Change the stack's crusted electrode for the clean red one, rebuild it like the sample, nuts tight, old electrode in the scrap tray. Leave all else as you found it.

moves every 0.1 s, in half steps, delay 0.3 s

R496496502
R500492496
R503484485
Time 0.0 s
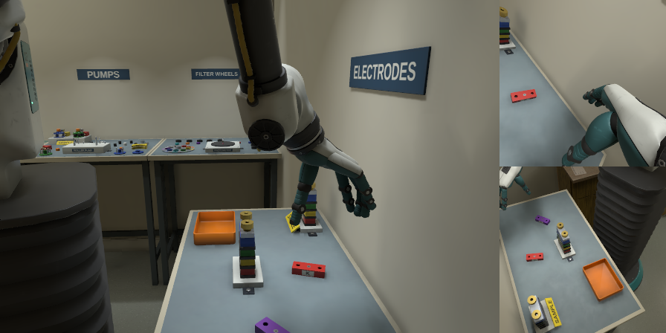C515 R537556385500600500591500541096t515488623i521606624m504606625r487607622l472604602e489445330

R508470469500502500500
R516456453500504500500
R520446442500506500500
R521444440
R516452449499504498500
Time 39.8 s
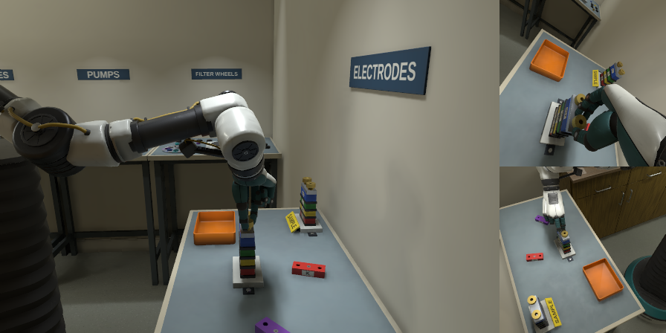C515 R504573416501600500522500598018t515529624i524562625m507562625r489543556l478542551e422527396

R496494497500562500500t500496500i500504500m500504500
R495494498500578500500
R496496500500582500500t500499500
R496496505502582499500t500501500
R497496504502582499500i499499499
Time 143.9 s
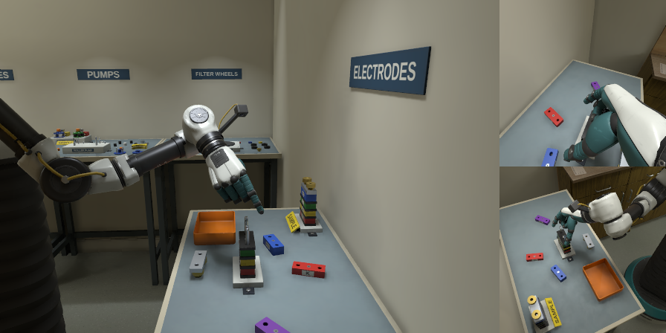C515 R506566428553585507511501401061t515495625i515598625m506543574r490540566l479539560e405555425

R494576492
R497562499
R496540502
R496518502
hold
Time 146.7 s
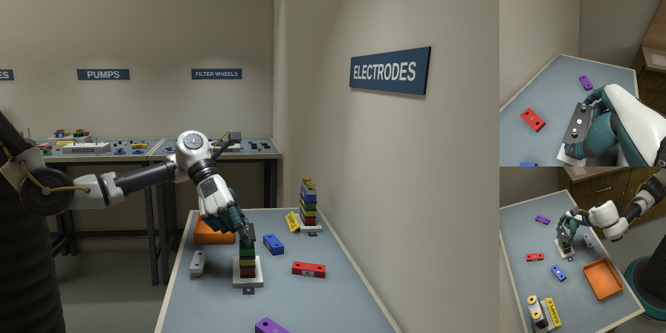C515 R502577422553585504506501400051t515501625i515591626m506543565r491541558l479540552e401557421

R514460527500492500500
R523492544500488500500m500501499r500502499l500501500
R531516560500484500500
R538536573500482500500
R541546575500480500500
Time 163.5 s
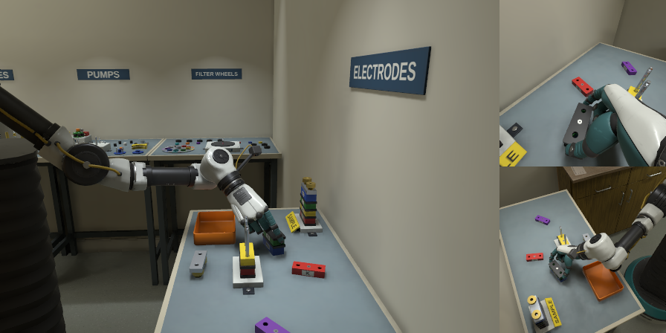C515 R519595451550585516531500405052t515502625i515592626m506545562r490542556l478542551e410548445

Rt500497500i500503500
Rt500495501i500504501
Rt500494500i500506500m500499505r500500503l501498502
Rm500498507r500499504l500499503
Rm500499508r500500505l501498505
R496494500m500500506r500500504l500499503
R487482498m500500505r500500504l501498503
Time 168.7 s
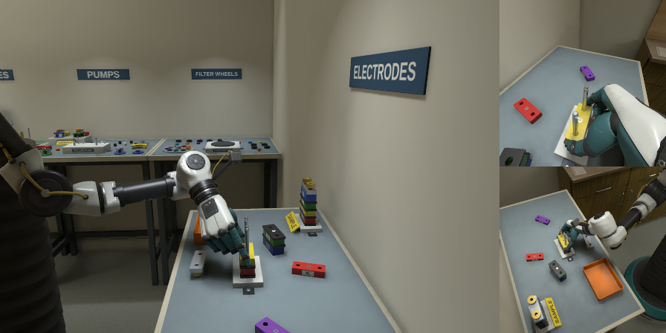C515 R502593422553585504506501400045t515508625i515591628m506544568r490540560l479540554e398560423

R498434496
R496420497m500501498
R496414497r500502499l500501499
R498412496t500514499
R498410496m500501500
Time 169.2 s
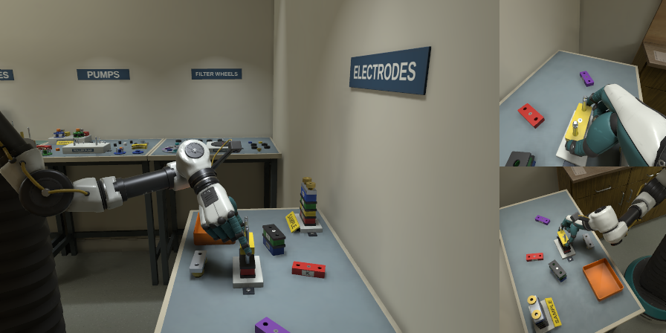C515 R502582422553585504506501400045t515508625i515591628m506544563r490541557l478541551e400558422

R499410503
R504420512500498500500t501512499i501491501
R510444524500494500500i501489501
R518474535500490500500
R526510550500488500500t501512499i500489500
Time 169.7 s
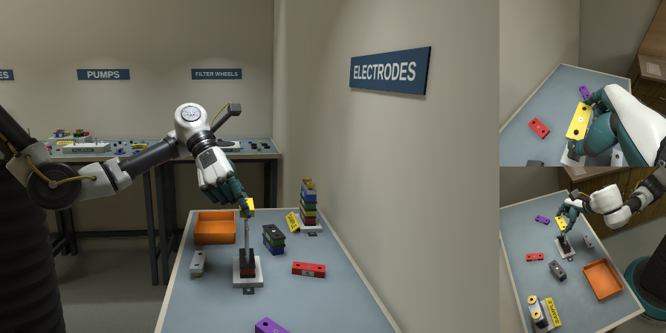C515 R503564422553585504506500400045t515510625i515593627m506545563r490543556l478542551e405555421

R534540561499486498500
R538560568499484498500
R539568570499482498500
R538568568500482500500
R533570564502484499500
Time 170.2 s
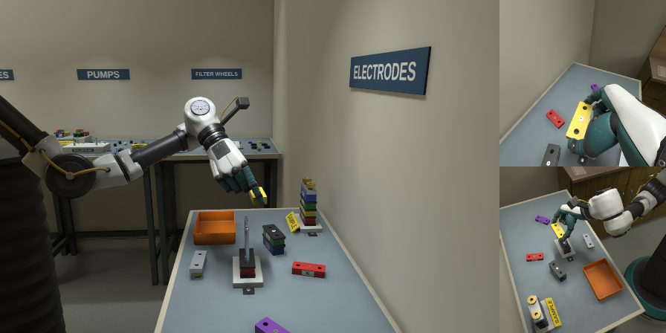C515 R511567436552585509517500402043t515510624i515592627m506545563r490543556l478542551e408552433

R525568548501488497500
R515570528501492497500
R504558512
R499536503
R497516499500500500500
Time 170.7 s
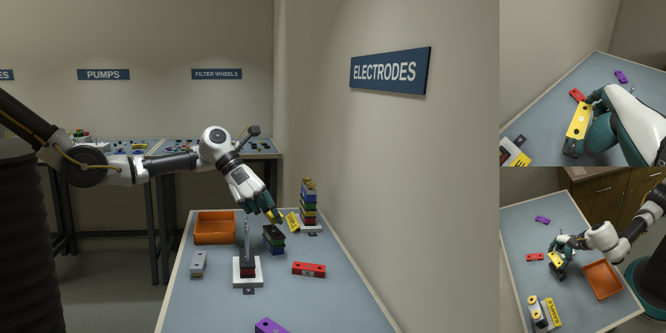C515 R519585450551585515529500404043t515510624i515593626m506545563r490543556l478542551e410549444

R497504499
hold
hold
hold
Rt500506500i500494501
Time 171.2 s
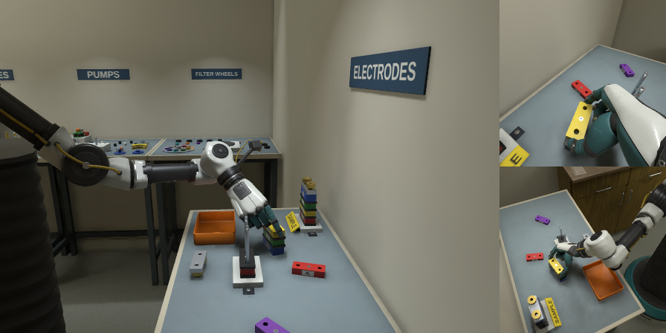C515 R519591450551585516530500404043t515510624i515593626m506545563r490543556l478542551e410549444

Rt500499500i500499500
Rt500498500i500502500
Rt500496500i500504500
Rt500487500i500508499m500499503r500499502l500499501
Rt500486500i500507498m500499506r500497503l501498505
Rt500490500i500502500r500498506l500499504
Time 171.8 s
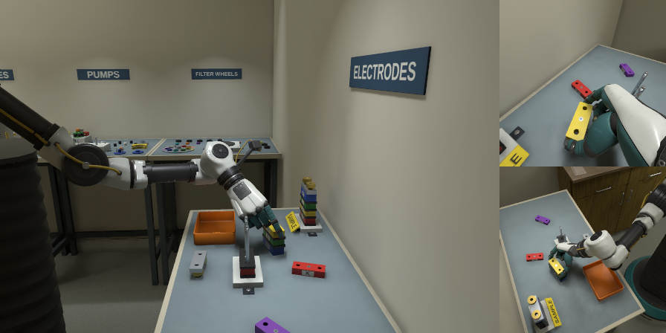C515 R519591450551585516530500404048t515508624i515596626m506545563r490543556l478542551e410549444

Rt500497500i500498500m500500506r500499504l501498504
R493488499i500499500m500500505r500500503l500499504
R485474497m500499505r500500502l501499504
R471452492r500500502
R455428487r500500502
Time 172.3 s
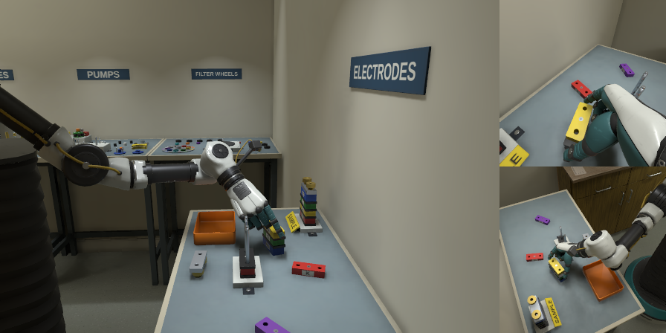C515 R519591450551585516530500404062t515494625i515598626m506544570r490540562l479539556e410549444

R443412482r500500502l500500501
R439408478r500500502
R439422469500504500500
R438446455500510500500
R442480440498516501500
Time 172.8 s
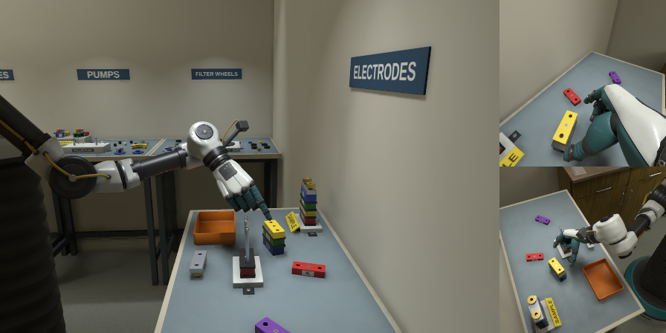C515 R508574447551584516530500404061t515495625i515599626m506543574r490540565l479539559e403556437

R446512427498522501500
R456538424500524500500
R469556428500522500500
R492570446500518500500
R518584466498512501500
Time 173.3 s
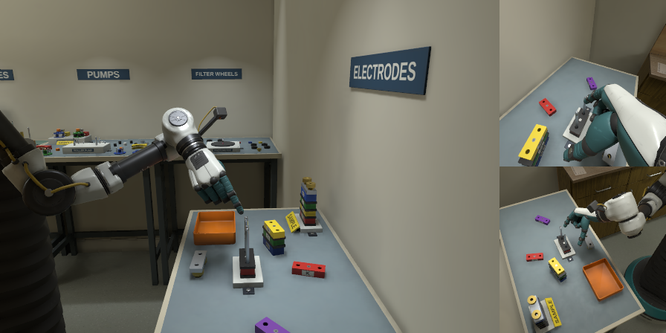C515 R495570432553585509517500401061t515495625i515599626m506543574r490540566l479539560e398560427

R535582484498506501500
R539572498500502500500
R531554504
R520534503
R508514503500500500500
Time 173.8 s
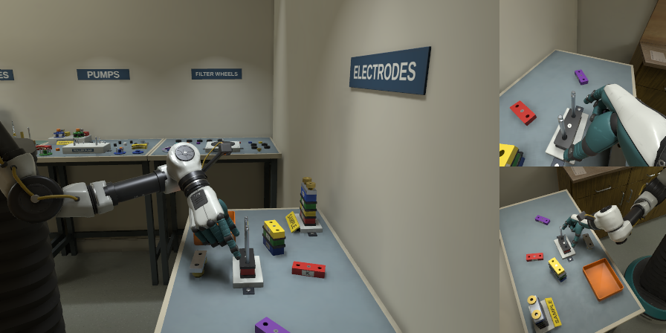C515 R499591422553585503506500400061t515495625i515599626m506543574r490540566l479539560e396561421

R503502501
hold
hold
hold
Rt500504500i500496500
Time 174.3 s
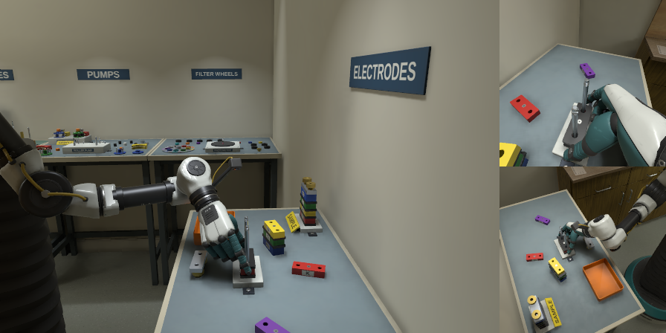C515 R502597422553585503506500400058t515497625i515596626m506543574r490540566l479539560e398560424

hold
Rt500504500i500496500
Rt500503500i500497500
Rt500503500i500496500
Rt500503500
Rt500502500i500498500
Rt500508501i500493501m500500498r500501498l500501498
Rt500514501i500487501m500500497r500500497l501500497
Ri501486501m500500497r500500497l501500497
Rt501514500i501486500m500500497r500500497l501501497
Rm500500497r500500497l501500498
Rm500500497r500500497l500500498
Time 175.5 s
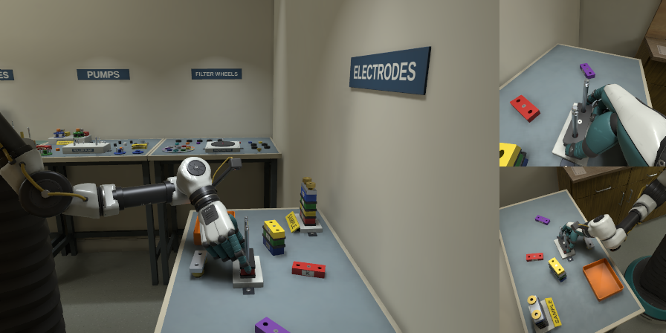C515 R502597422553585503506500400051t515502625i515592626m506543571r490540563l479539557e398560424

Rm500500497r500500497l500500498
R498490501
R498476501t500514501m500500497r500501497l500501498
R498456501
R496434502m500500497l500501498
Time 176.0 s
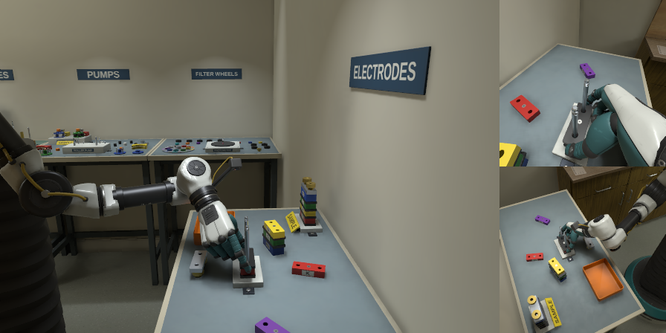C515 R502596422553585503506500400051t515501625i515591625m506543567r490540559l479540554e398560424

R496422500m500501498r499501499
R497414499
R498414501
R499412503m500501499r500502499l500501500
R502422508500498500500
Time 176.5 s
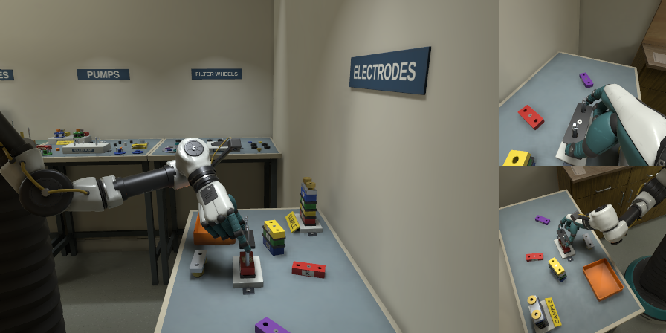C515 R502581422553585503506500400051t515501625i515591625m506544563r490541556l478541551e400558422

R509440518500496500500
R519474533500492500500
R529506551500488500500
R538534564500486500500
R543552574500482500500
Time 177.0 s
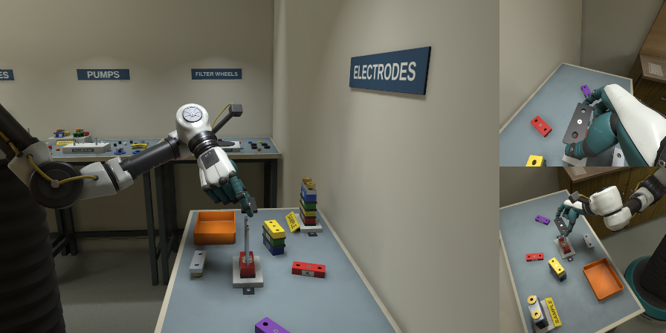C515 R504565424553585504508500400052t515501625i515591625m506545562r490543556l478542551e405555423

R546558575499482498500
R544558572499482498500
R535556558502486499500
R519552537502490499500
R507544519
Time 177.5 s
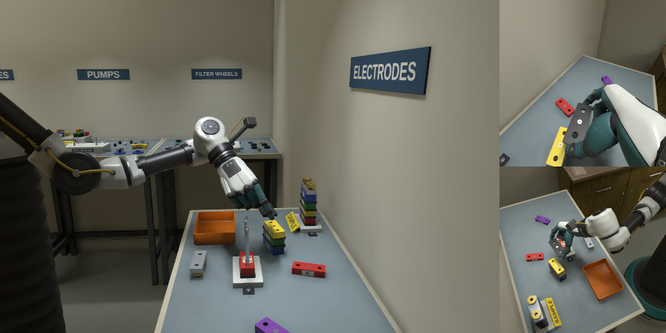C515 R516578443551585512523499403052t515501625i515591625m506545562r490543556l478542551e409550439

R501532506
R498518501
hold
hold
hold
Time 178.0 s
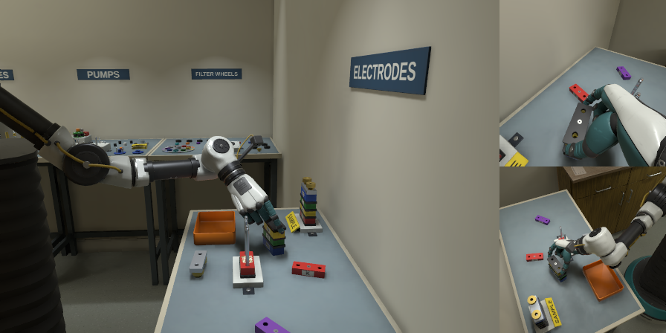C515 R519589449551585515527500404052t515501625i515591625m506545562r490543556l478542551e410548444

Rt500511501i500490501
Rt500504500i500497500
Rt500499500i500501500
Rt500496500i500503500
Rt500495500i500504500
hold
Ri500504500m500499505r500499502l500500502
Rm500499506r500498506l501498505
R496494500t500499500m500500506r500498504l501497504
R488484499m500500506r500497504l501498505
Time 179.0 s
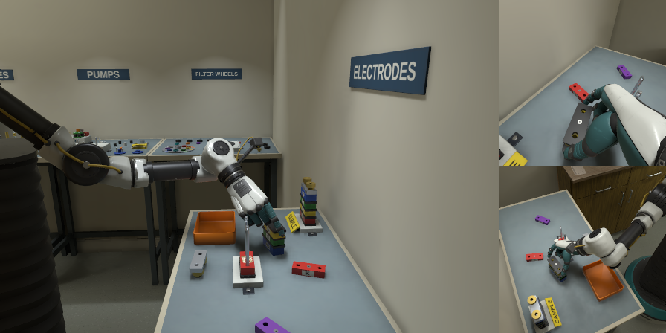C515 R519589449551585515527500404060t515496625i515596625m506545563r490543556l478542551e410548444

R479468495m500500505r500498503l500500503
R466442491m500499504r500499503l500500503
R452422486r500500502
R444410484m500500501r500500502
R439410478
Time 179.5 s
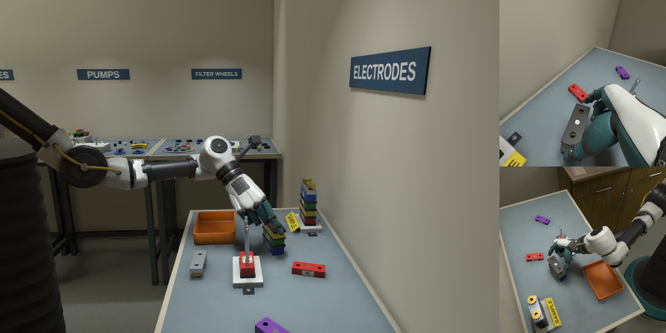C515 R518586448551585515527500404062t515495625i515599625m506544572r490539562l479539557e409550442

R438426467499506503500r500501501l500500501
R439450453498512505500r500501501
R441478438497518508500
R443502426497520511500
R453526427498520510500
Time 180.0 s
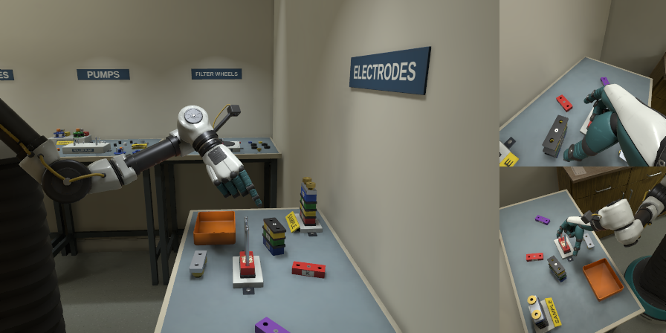C515 R502566442551585513525500403062t515495625i515599625m506544574r490540565l478539559e402557432

R469544437498518510500
R492562455499516507500
R512578471498510505500
R530590489499506503500
R540592499
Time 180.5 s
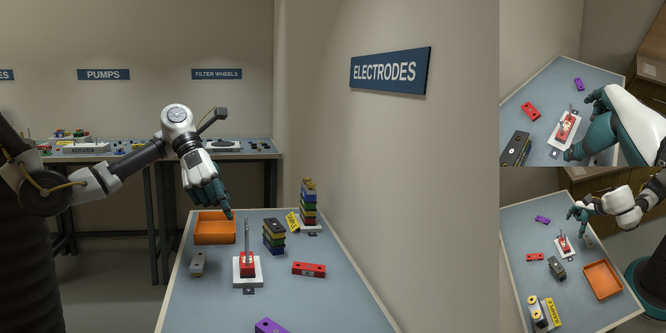C515 R492571424545589504509500400062t515495625i515599625m506544574r490540566l478539560e398559419

R539580505
R530562505
R520540503
R510522502
R503508501
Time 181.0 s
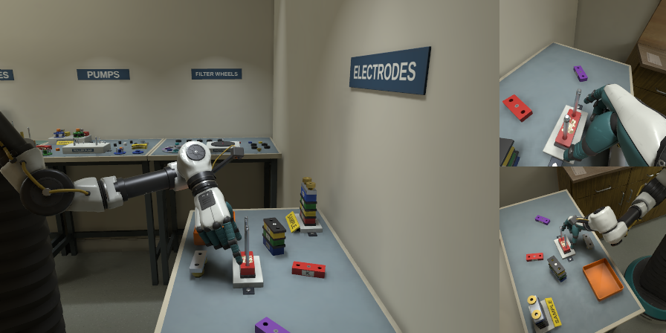C515 R500594422543590502505500400062t515495625i515599625m506544574r490540566l478539560e401558425

hold
hold
Rt500504500i500495500
hold
Ri500496500
Rt500503500i500496500
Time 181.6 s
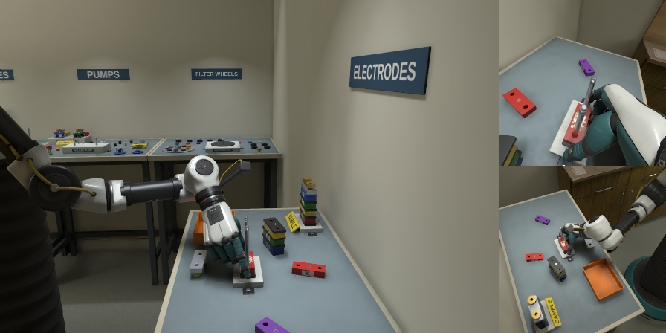C515 R502599422544590502505500400061t515495625i515599625m506544574r490540566l478539560e402557426

Rt500503500i500495500
Rt500503500
Rt500503500i500496500
Rt500503500i500495500
Rt500503500
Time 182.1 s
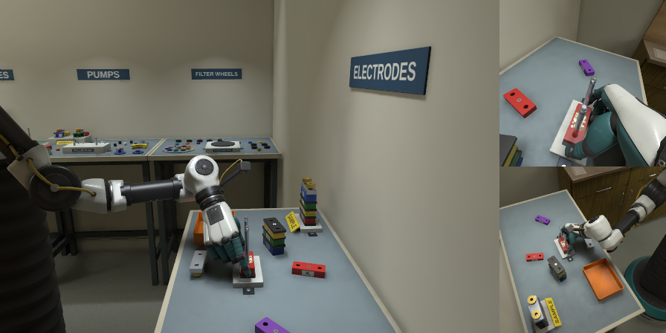C515 R502599422544590502505500400051t515501625i515590625m506544574r490540566l478539560e402557426

Rt500501500i500499500
Rt500506500i500493500m500500499r500500499l501500499
Rt500512500i501488500m500500497r500500497l501500497
Rt500514500i501486500
Rt500515500i501485499m500500497r500500497l501500497
R498494501t501515500i501485499m500500497r500500497l501500498
R498484501m500500497l501500498
R498468501m500500497r500500497l500500498
R498446501
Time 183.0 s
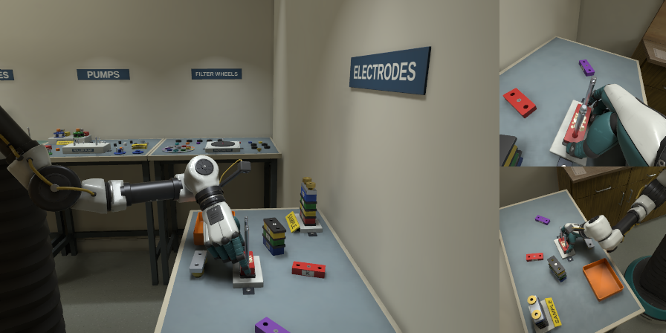C515 R502599422544590502505500400046t515504625i515586625m506544570r490540562l479539556e402557426

R496430500m500500497r500501497l500500498
R496418500
R498416501m500500497l500501498
R498416501
R496416502m500501498r499501499
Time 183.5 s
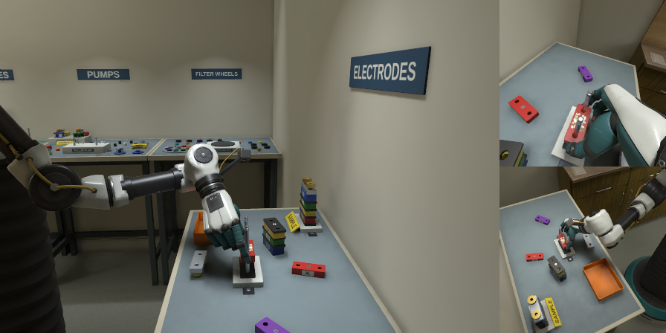C515 R502590422544590502505500400046t515504625i515586625m506544567r491540559l479539554e403557425

R496410502
R495410507r499501499l500501499
R491424518
R486450534
R480484553r500502499
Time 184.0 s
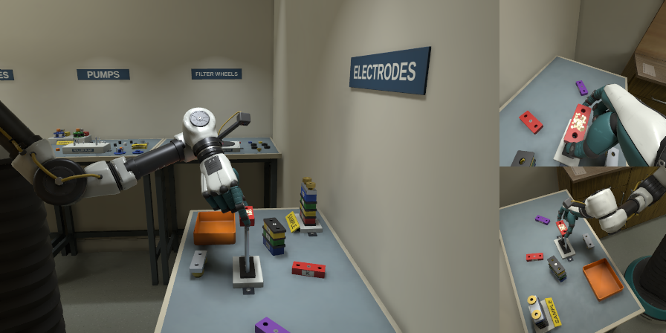C515 R502569422544590502505500400046t515504625i515586625m506545563r490541557l479540552e407553424

R475514569
R471538583
R469552588
R467560592
R467562592
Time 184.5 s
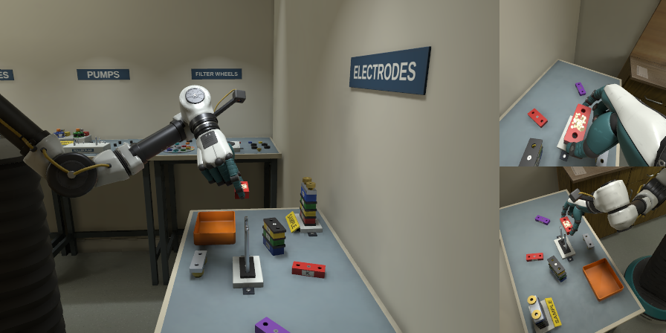C515 R498561434544590502505500400046t515504625i515586625m506545563r490543556l478541551e407553437

R467562592
R468560591
R469556588502498499500
R470552581
R478540561
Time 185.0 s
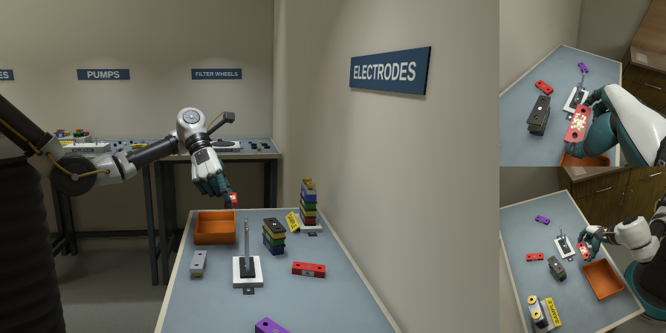C515 R491577458544590502505500400046t515504625i515586625m506545563r490543556l478541551e396556453

R485524540
R492510520
hold
hold
R496496500
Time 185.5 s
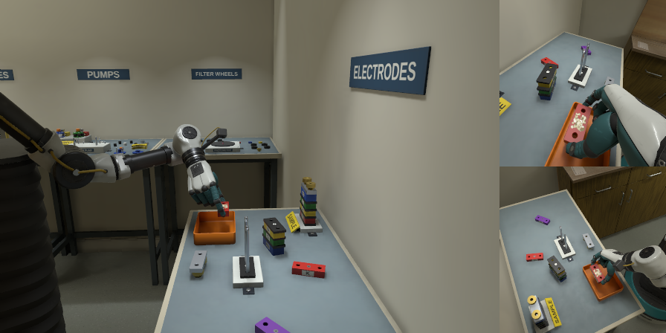C515 R485588474544590503506500400046t515504625i515586625m506545563r490543556l478541551e392554462

hold
R498502501
R500514500
R503528501498502501500
R503540501
R501544502
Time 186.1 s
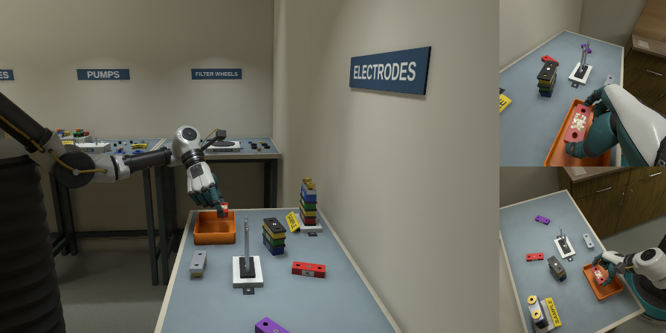C515 R485589474544590503506500400046t515504625i515586625m506545563r490543556l478541551e392554462

R498542501
R497534499
R497520499
R497510499
hold
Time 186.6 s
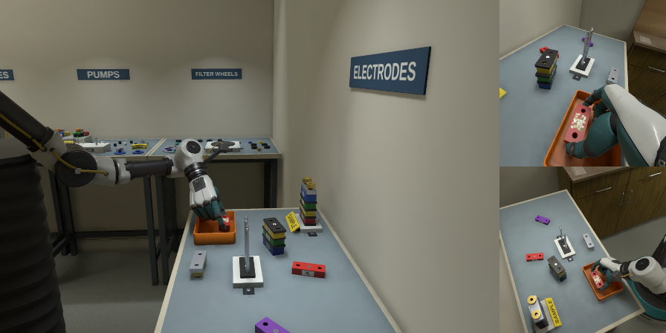C515 R486600474543590502505500400046t515504625i515586625m506545563r490543556l478541551e393554462

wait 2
R498498501t500508500i500493500
Rt499500500i500500501
Rt500498500i500502500
Rt500496500i500504500
Rt500491500i500511499m500499503r500499502l500499501
Rt500490500m500500506r500496504l501497503
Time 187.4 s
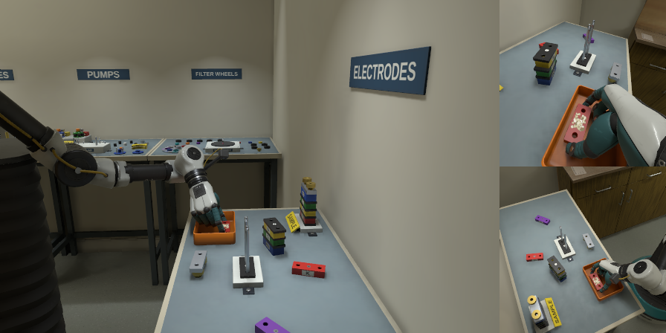C515 R486603474543590502505500400049t515503625i515588626m506545563r490543556l478541551e394554462

Rt500495500i500506500m500500506r500499505l501498505
Rt500502500i500501500m500500506r500499503
R498486501m500499505r500501505l500500502
R498472501i500499500m500499504l500500502
R502450499500496500500
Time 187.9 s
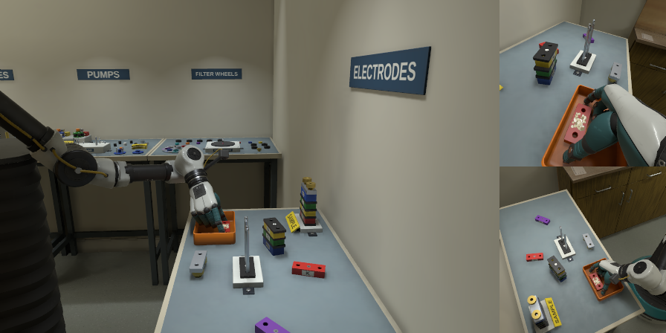C515 R486603474543590502505500400062t515494625i515598625m506544570r490541561l479539555e394554462

R506428495500490500500r500500502l501500502
R519420488500478500500m500500501
R532430479500464500500r500499501l500500502
R546452472500452500500r500499501
R557470466499442498500l500500501
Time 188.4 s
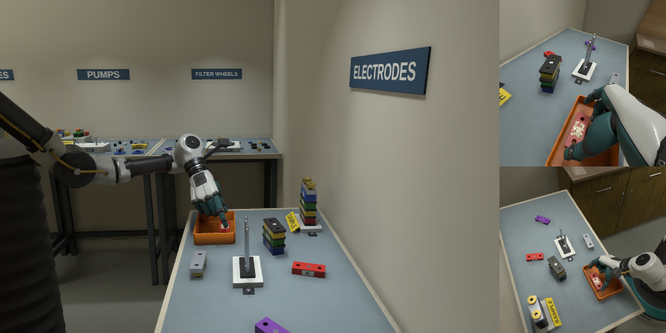C515 R489590473543590506513500401059t515496625i515597625m506543574r490541565l479539558e393555460

R563482465499436498500
R564486462500434500500
R565484464502434499500
R561486466502436499500
R551486471501446497500
